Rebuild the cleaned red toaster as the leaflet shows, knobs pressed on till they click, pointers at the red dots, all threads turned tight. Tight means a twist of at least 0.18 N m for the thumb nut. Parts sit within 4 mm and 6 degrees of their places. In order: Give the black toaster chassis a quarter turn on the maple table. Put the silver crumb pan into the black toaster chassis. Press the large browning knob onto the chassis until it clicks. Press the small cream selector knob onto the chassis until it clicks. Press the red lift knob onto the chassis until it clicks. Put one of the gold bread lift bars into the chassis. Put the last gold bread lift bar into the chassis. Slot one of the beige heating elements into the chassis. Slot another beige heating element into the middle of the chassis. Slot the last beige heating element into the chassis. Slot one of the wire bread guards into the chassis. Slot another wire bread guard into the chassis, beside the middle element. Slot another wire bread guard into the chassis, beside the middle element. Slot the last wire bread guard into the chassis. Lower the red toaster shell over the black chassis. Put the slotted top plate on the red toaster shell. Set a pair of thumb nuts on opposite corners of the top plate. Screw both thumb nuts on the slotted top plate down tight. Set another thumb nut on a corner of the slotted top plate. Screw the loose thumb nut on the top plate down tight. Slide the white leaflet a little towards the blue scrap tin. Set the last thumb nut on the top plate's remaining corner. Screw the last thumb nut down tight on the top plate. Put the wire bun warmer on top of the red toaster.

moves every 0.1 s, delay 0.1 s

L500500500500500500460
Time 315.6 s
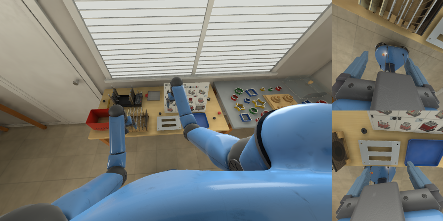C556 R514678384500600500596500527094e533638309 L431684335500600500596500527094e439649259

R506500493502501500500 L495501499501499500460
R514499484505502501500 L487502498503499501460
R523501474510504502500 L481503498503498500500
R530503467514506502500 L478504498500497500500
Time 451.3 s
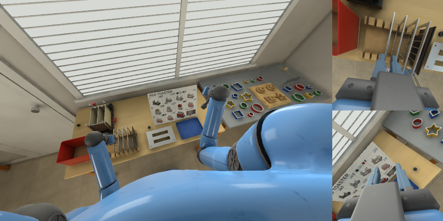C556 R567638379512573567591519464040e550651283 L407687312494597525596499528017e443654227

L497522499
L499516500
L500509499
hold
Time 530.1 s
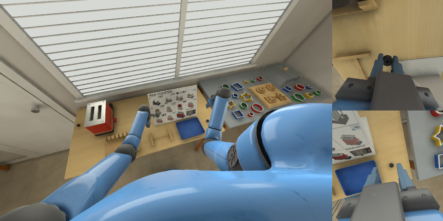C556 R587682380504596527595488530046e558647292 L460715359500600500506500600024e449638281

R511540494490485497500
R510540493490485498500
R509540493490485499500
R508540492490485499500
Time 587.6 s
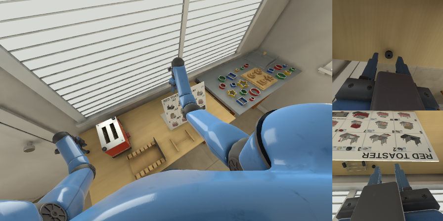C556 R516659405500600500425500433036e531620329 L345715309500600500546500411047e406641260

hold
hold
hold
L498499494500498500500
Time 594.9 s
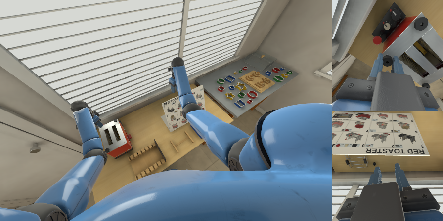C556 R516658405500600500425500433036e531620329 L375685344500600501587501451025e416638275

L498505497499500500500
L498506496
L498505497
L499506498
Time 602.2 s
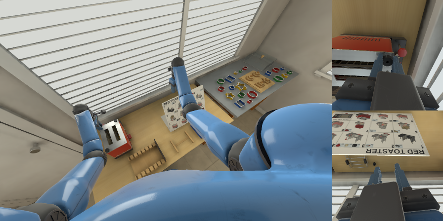C556 R516658405500600500425500433036e531620329 L375691342500600500490500600025e416638274

L500500501500554500500
L500500501500554500500
L500500501500554500500
L500500501500554500500
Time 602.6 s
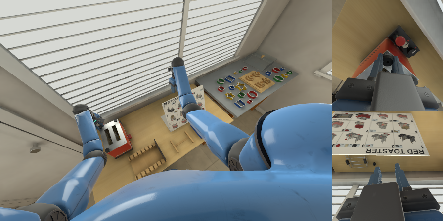C556 R516658405500600500425500433036e531620329 L375691342500600500559500581025e416638274

L500500501500555500500
L500499501500555500500
L500499501500554500500
L500499501500554500500
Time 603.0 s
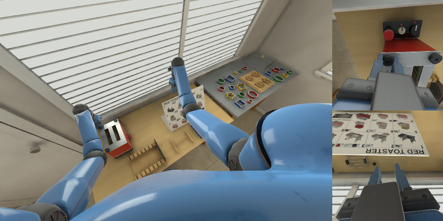C556 R516658405500600500425500433036e532620329 L375691342500600500599500510025e416638274

L500499501500555500500
L500499501500554500500
L501499501500554500500
L501499501500554500500
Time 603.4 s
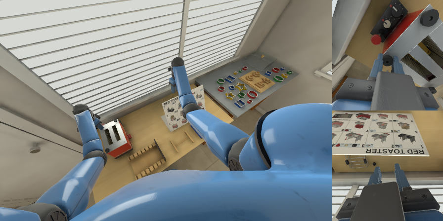C556 R516658405500600500425500433036e532620329 L374691342500600500574500433025e416638274

L501499501500554500500
L501499501500555500500
L501499501500555500500
L501499501500554500500
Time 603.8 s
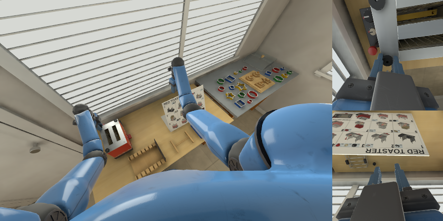C556 R516658405500600500425500433036e532620329 L374691342500600500500500400025e416638274

L501499501500554500500
L501499501500551500510
L501499500500531500506
L501499500500510500500
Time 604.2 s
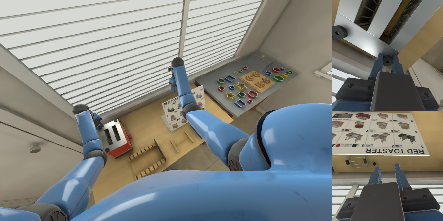C556 R516658405500600500425500433036e532620329 L374691342500600500431500428025e416638274

hold
hold
hold
L500500500500496500500
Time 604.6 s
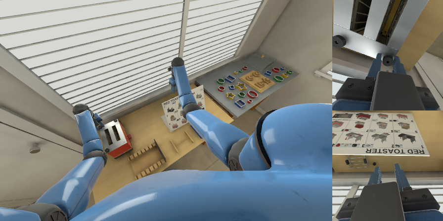C556 R516658405500600500425500433036e531620329 L374691342500600500428500430031e416638274

L500500500500477500500
L500500500500456500500
L500499499500448500500
L500499499500446500500
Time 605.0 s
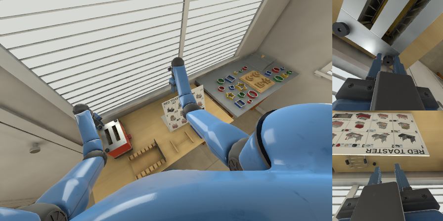C556 R516658405500600500425500433036e532620329 L375691342500600500476500403031e416638274

L500500500500446500500
L500500500500446500500
L500499500500446500500
L500500499500446500500
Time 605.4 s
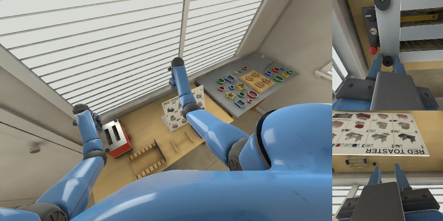C556 R516658405500600500425500433036e531620329 L374691342500600500547500412031e416638274

L500500500500446500500
L500500500500446500500
L500499500500446500500
L500499499500446500500
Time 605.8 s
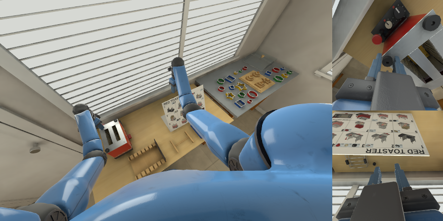C556 R516658405500600500425500433036e532620329 L374691342500600500599500486031e416638274

L500499500500445500500
L500500500500446500500
L500500500500446500500
L500500499500446500500
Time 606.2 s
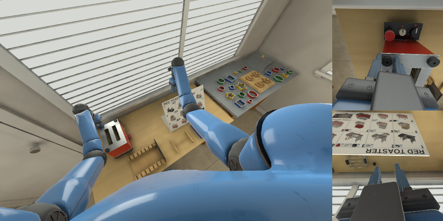C556 R516658405500600500425500433036e532620329 L374691342500600500583500556031e416638274

L500500499500446500500
L501500500500446500500
L501499500500446500500
L500499500500446500500
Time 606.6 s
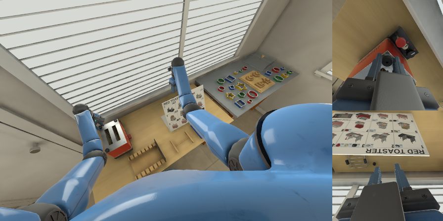C556 R516658405500600500425500433036e532620329 L375691342500600500514500599031e416638274

L500500500500446500500
L500500500500445500500
L500499500500446501500
L500499499500446501500
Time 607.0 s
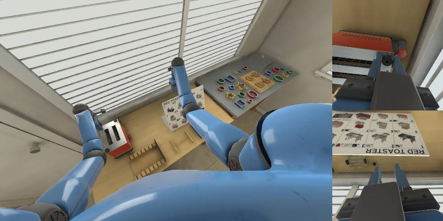C556 R516658405500600500425500433036e532620329 L374691342500600499428500570031e416638274

L500500499501446500500
L500500500501450500500
L500499500500469500500
L500499500500489500500
